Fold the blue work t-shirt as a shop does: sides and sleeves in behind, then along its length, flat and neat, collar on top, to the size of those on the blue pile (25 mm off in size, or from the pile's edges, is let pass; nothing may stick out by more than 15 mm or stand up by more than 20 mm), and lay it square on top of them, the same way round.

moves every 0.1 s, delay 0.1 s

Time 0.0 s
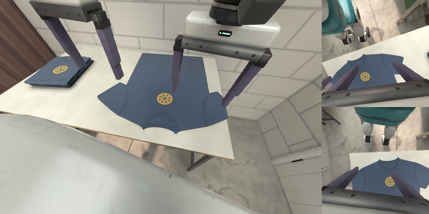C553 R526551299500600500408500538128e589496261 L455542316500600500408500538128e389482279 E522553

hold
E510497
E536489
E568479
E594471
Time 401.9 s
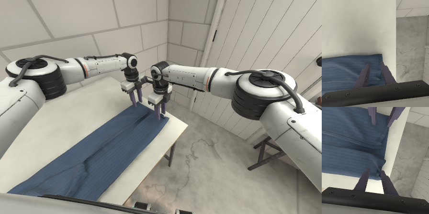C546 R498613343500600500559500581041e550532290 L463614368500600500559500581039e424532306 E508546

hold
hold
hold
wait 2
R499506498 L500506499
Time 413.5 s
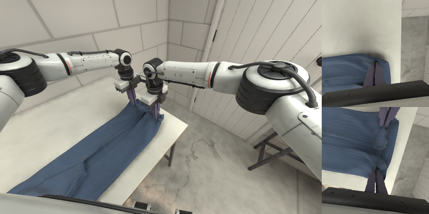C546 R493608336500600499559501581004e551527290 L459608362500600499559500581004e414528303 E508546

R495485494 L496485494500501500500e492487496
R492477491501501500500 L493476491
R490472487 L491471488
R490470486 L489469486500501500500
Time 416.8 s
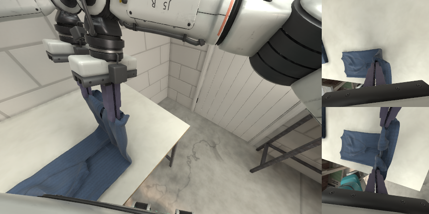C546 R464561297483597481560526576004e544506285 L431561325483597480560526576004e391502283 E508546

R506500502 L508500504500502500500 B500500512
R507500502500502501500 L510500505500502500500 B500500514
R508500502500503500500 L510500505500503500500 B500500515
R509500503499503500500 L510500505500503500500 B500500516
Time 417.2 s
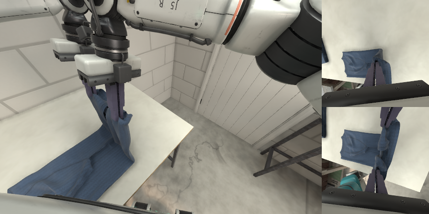C546 R466561298482597481562526574004e548506286 L434561327482597481562526574004e395501285 E508546

R509500503499503500500 L512500506500503500500 B500500517
R510500503500503500500 L513500507500503500500 B500500519
R510500503500503500500 L514500507500503500500 B500500520
R511500503500503500500 L515500507500503500500 B500500520
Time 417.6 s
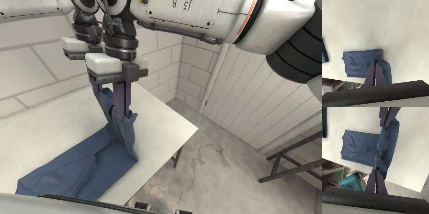C546 R470561299482597482565526571004e552506286 L439561329482597482565526571004e399501288 E508546

R512500503500504500500 L516500507500504500500 B500500521
R513500503500504500500 L517500507500504500500e516496506 B500500522
R513500503500504500500 L517500507500504500500 B500500522
R513500503499504500500 L518499507501504500500 B500500523
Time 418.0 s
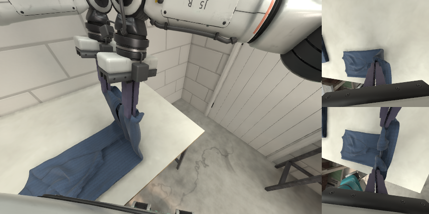C546 R476561301481597483570526567004e559505286 L447561333480596482570526567004e407499292 E508546

R514500503499504500500 L519500507501504500500 B500500524
R514500502500504500500e515496498 L519500507500504500500 B500500524
R515500502500504500500 L520500507500505500500 B500500524
R515499502500505500500 L521500506500505500500 B500500524
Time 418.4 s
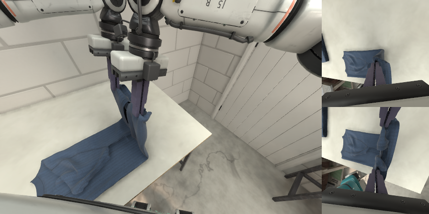C546 R481561302480597484573526563004e564505285 L454561336479597484573526563004e413499295 E508546

R515500502500505500500 L521500506500505500500 B500500524
R516500502500504500500 L521500506500505500500 B500500524
R516500501500504500500 L521500505500504500500e521498504 B500500524
R515500501500505500500 L521500505500504500500 B500500524
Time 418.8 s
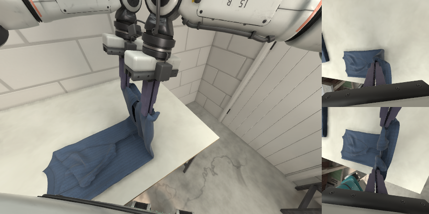C546 R489561303479597486578526557004e573504284 L465561339478596486578526556004e424500298 E508546

R515499501499505500500 L521500505501505499500 B500500524
R515499501499504500500 L521500505501505500500 B500500524
R515500500500504500500 L521500504500505500500 B500500523
R515500499500505500500 L522500503500504500500 B500500523
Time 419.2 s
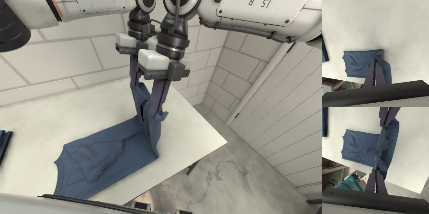C546 R496561303478597487582526551004e579504283 L474561341477597488582526551004e433500300 E508546

R515500500500505500500 L521500503500504500500 B500500522
R514500500500504500500 L520500503500504500500 B500500521
R514500499500504500500 L519500502500504500500 B500500521
R514500499500504500500 L519500502500505500500e521499498 B500500520
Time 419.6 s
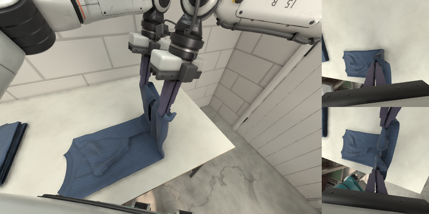C546 R502561303477597489585526546004e586504280 L483561342477597489585526545004e442502301 E508546

R513500499500504500500 L519500501500504500500 B500500519
R513500499499504500500 L519499501501504500500 B500500518
R513500498499504500500 L517500501501504500500 B500500517
R512500498500503500500 L516500501500503500500 B500500515
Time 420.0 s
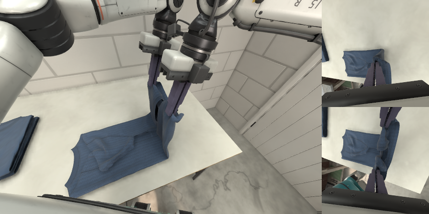C546 R508561303476597490588526540004e592504278 L491560342476597491588526540004e451502300 E508546

R511500498500503500500 L516500500500503500500 B500500514
R510500499500503500500 L515500500500503500500 B500500513
R509500499500503500500 L513500500500503500500 B500500512
R508500498500502500500 L511500500500503500500 B500500511
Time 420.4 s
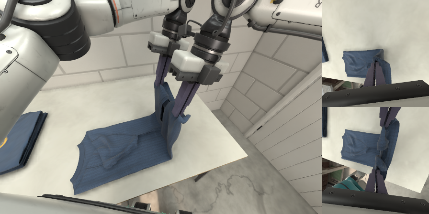C546 R512561302476597492590526536004e596505275 L498561343476597491590526536004e458504299 E508546

R507500498500502500500 L511500500 B500500509
R507499499500502500500 L510500500500502500500 B500500508
R506500499500502500500 L509500499 B500500507
R505500499 L507500500500502500500 B500500505
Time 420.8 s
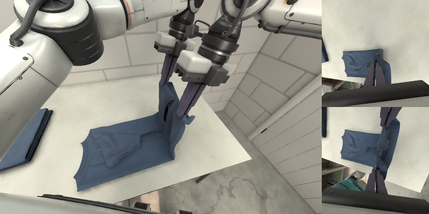C546 R516561301476597492591526533004e599505273 L502561342475597492591526532004e464506298 E508546

R504500499500501500500 L506500500 B500500503
R504500499500501500500 L505500500501501500500
R503500499 L504500500
R502500499500501501500 L502499500500501500500
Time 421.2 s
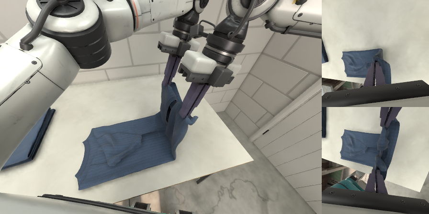C546 R517561301476597493592525531004e601505272 L505561342475597493592526531004e466506297 E508546

L501500500
L501500500
hold
hold
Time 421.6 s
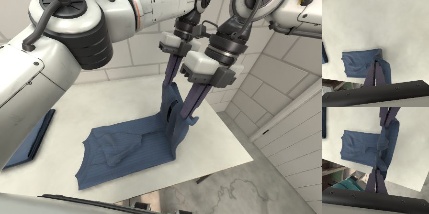C546 R518561301475597493592526530004e601505271 L506561342475597493592526530004e467506297 E508546

hold
hold
R494497498500500499500 L494497498500500499500
R486494495501500497500 L487494496501500497500
R477491492501501495500 L479491493501500495500
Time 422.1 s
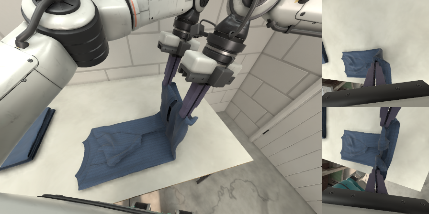C546 R515560300477597494592524531004e598503273 L503559342477597494592524530004e460504299 E508546

R472490490501501494500 L473491490501501494500
R471491490502501494500 L471492490502501494500
R470492490502501494500 L471493490502501494500e449489498
R470495490501500494500 L472495490501500494500e452493495
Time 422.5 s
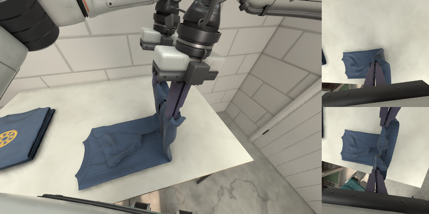C546 R504556296485599496594515529004e588497276 L493556338485599497594516530004e443500300 E508546

R470497490501500494500 L471497490500500494500e454498494
R469500491501501496500 L471500490500500495500e457501493
R469501491501501497500 L471501491500500496500e461502491
R470503491501500497500 L470503491500500497500
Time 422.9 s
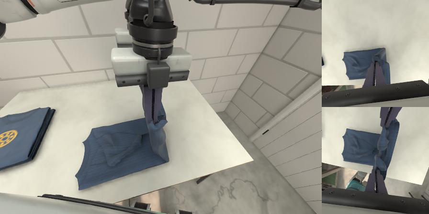C546 R489556291494600498596507529004e567491278 L478555333494600499595506530004e418498296 E508546

R470505491501499497500 L470505491500500497500
R469507491501500498500 L470507491501500497500
R470508492501500498500 L470508492501500498500
R476508494501500498500 L476508493500500498500
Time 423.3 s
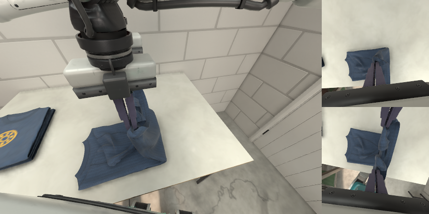C546 R476558288498600499596502529004e552491278 L465558329498600500596501530004e402502291 E508546

R483507495501500498500 L483507495e482505491
R492504498 L491504498e491500494
R498501500 L498500499500500500500
L501499500
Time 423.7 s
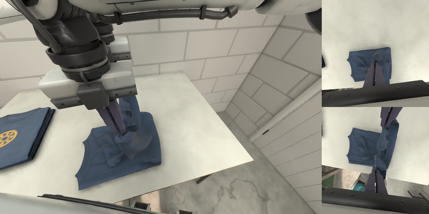C546 R471560286500600500596500529004e546491278 L460560328500600500596500529004e397503289 E508546

hold
hold
hold
L501500500 B500500501
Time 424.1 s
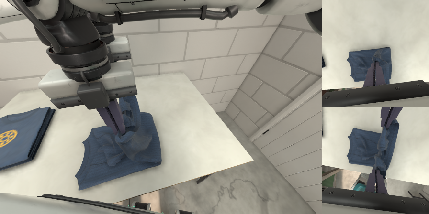C546 R471560286500600500596500529004e546491278 L460560328500600500596500529004e397503289 E508546

R501499500 L501500501500501500500 B500500503
L502500501 B500500505
R502500500500501500500 L502500501 B500500506
R503500501 L503500501 B500500507
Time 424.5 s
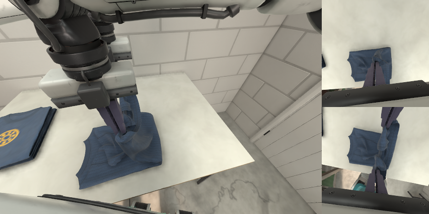C546 R471560286500600500596500529004e546491277 L461560328500600500596500529004e398503289 E508546

R503500502500501499500 L505500501500501500500 B500500508
R504500501500502499500 L506500502500502500500 B500500510
R504500501 L507500502500502500500 B500500512
R505500502500502500500 L508500502500502500500 B500500513
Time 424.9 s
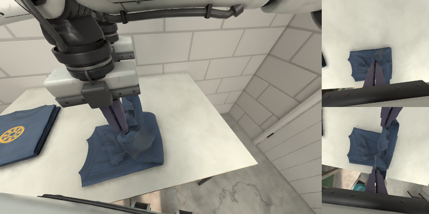C546 R473560287500600500596500527004e548491278 L464560329500600500596500526004e400503290 E508546

R506500502500502500500 L509500502500502500500 B500500513
R507500501500502500500 L510500503500502500500 B500500514
R508500502500503500500 L511500503500503499500 B500500516
R508500502500503500500 L512500503500503499500 B500500518
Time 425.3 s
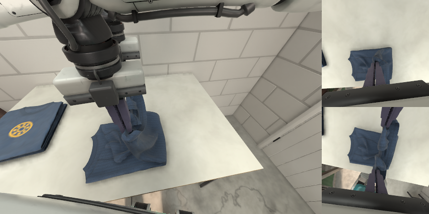C546 R476560288500600500597500523004e551490278 L468560330500600500597500523004e404503292 E508546

R508500502500503499500 L513500503500503500500 B500500518
R509500502500503499500 L514500503501503500500 B500500519
R510499502500504500500 L516500503501504500500 B500500520
R511500502500504500500 L516500503500504500500 B500500521
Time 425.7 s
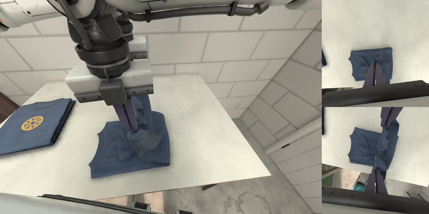C546 R480560289500600500598500518004e554490278 L474560332500600500598500518004e409502295 E508546

R511500502500504500500 L517500503500504500500e516496505 B500500521
R511500502500504500500 L517500503500504500500e516496504 B500500522
R512500502500504500500 L518499502500504499500e516498505 B500500523
R512500501500504499500 L519500502500504499500 B500500523
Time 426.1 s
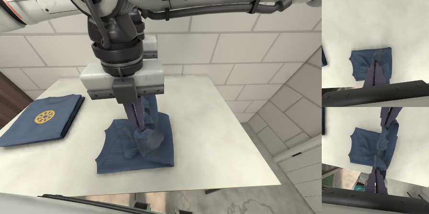C546 R485560290500600500599500512004e559489278 L482560333500600500599500512004e416501297 E508546

R512500501500504499500 L519500502500504500500 B500500523
R513500501500504500500 L520500501500505500500 B500500524
R514499501500505500500 L520500501500505500500 B500500525
R513500501500505500500 L520500501501504500500 B500500525
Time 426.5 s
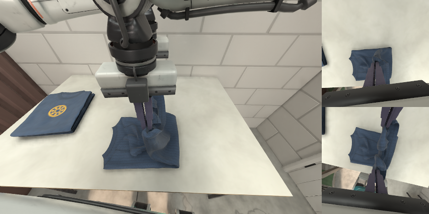C546 R490560290500600500600500506004e564489276 L489560333500600500600500505004e423501300 E508546

R513500501500505500500 L521500501501504499500 B500500524
R514500501500505499500 L521500501500505499500e519498502 B500500524
R514500500499505499500 L521500500500505500500 B500500524
R514500500500505500500 L521499499500505500500 B500500524
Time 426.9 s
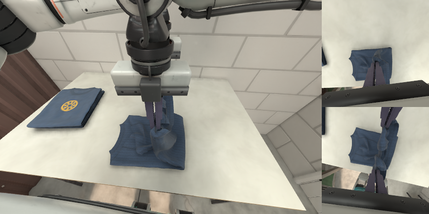C546 R497560290500600500600500497004e570488276 L500560334500600500600500498004e433501301 E508546

R514500499500504500500 L521500499500505500500 B500500524
R514500499500504500500 L521500499500505500500 B500500524
R513499499500505499500 L520500498500504500500 B500500523
R513499499500505499500 L520500498500504499500 B500500522
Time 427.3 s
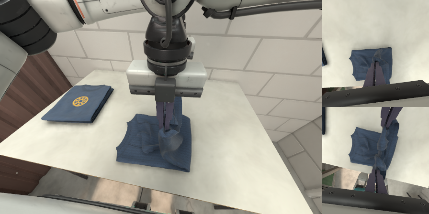C546 R503560290500600500600500490004e576488274 L509560333500600500600500490004e442502301 E508546

R513500499500504500500 L520500498501505499500 B500500522
R513501499500504500500e512497494 L519500498501505500500e519498498 B500500521
R512500498499505500500 L518500497500504500500e520498498 B500500521
R511499498500504500500 L518499497500504500500e518500497 B500500520
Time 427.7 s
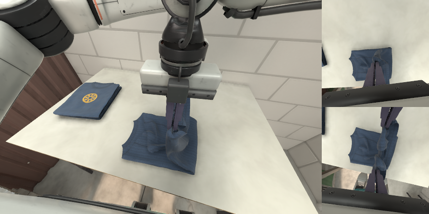C546 R508560290500600500599500483004e581487272 L517560332500600500599500483004e450502301 E508546

R511500498500504499500 L517500497500504499500e517500498 B500500519
R512500498500504499500 L517500496500504499500e516501498 B500500518
R511500498500504500500 L516500496500504500500 B500500517
R510500498500503500500 L515500496500504500500 B500500515
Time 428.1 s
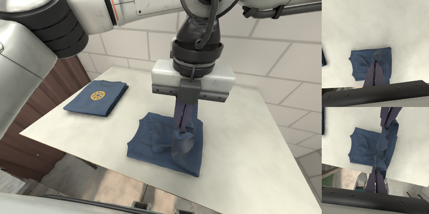C546 R513560289500600500597500477004e586487269 L525560330500600500597500477004e457503299 E508546

R509500498500503500500 L515500497500503500500 B500500514
R508500498500503500500 L513500497500503500500 B500500513
R508500498500503500500 L512500497501503500500 B500500513
R507500498500503500500 L511500497501502500500 B500500511
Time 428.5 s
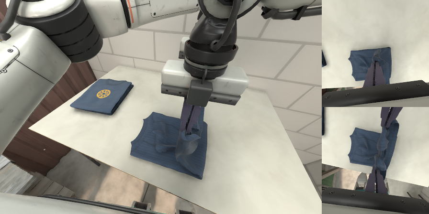C546 R517560288500600500596500474004e589487268 L530560329500600500596500473004e462504298 E508546

R507500498 L510500497500502500500 B500500510
R506500498499502499500 L509500497500502500500 B500500508
R505499499 L508500498500502499500 B500500507
R504499499500502500500 L507500498500502499500 B500500505
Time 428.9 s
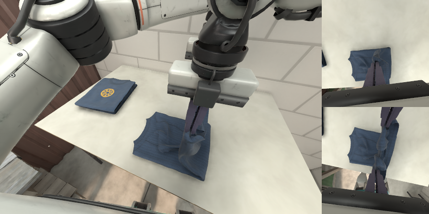C546 R520560287500600499595499470004e591487267 L534560328500600500595500470004e467504297 E508546

R504500499 L506500498 B500500504
R504500499500501500500 L506500498500501500500
R503500499500501500500 L504500499 B500500501
R502500499 L502500499500501500500
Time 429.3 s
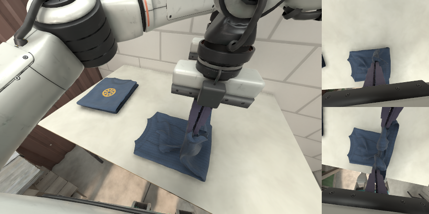C546 R521560287500600500595500468004e593487265 L537560327500600500595500468004e469505296 E508546

L501500499
L501500499
R501500500500501500500 L501500500
hold
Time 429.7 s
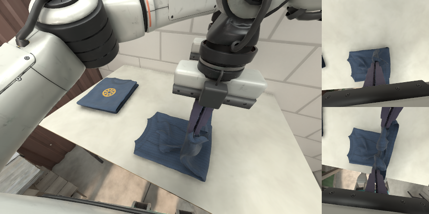C546 R522560287500600500595500467004e594487265 L537560327500600500595500467004e470505295 E508546

hold
hold
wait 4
R494502502 L494501502
R487504505 L487503505
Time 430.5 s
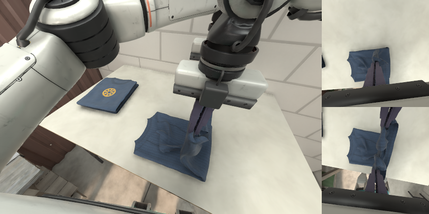C546 R521560287500600500594500467004e593487266 L536560327500600500594500467004e468505296 E508546

R480506508500501500500 L479506508
R476508509 L475509509500501500500
R475511509500501500500 L474511510
R475512509 L475512509499501500500
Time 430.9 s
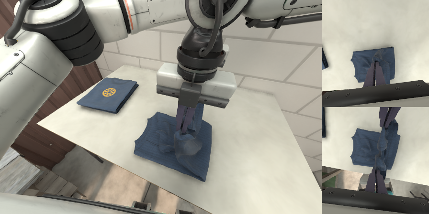C546 R511564291500600500594500466004e583488271 L527564331500600501594500466004e458506300 E508546

R476512509500501500500 L476513509499501500500e476503506
R477513508 L476513509
R477515508 L477514508
R478516508 L479516507500501500500
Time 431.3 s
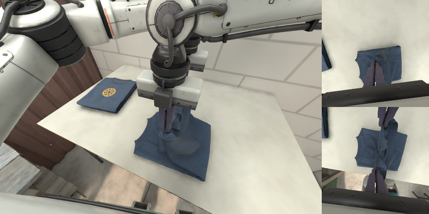C546 R501570294500600500594500465004e572490277 L516570335500600500594500466004e448508303 E508546

R480517508 L479518507
R480519507 L480519507
R480521506 L481521507
R481522506 L481523506e484507502
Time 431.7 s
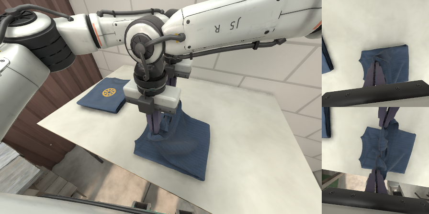C546 R493577297500600499594500465004e565493280 L508577337501600500594500465004e441512305 E508546

R483523507 L482523506
R484523506 L483523506
R484524506 L484524506
R485524506 L485524506
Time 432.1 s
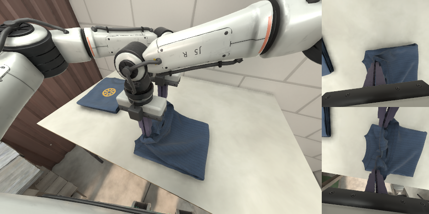C546 R485587300500600499594500465004e557499283 L500587340500600500594500465004e434516306 E508546

R486525505 L486524506
R487525505 L487525505
R488526505 L488526504
R489526505 L489527504e495510501
